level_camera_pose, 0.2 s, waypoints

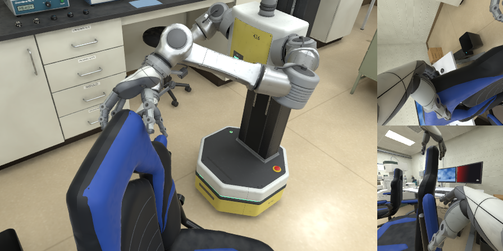R -81 714 796, 37 67 -64, -55 -40 -73, 104, tips 9 -10 133, 25 112 135, 7 113 135, -11 113 131. L -117 478 560, -1 63 -78, 97 -19 -17, 90, tips 10 0 135, 25 -104 136, 6 -107 135, -11 -105 131. Camera 1552, 3 64 77, 100 -4 0
R480679449537567436445460427104t500500500i500500500m500500500r500500500 L471620390499563422597481483090t500500500i500500500m500500500r500500500

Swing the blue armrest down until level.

R480678449 L471619390499563422597481482091t500502498i500500499m500504500r500502500
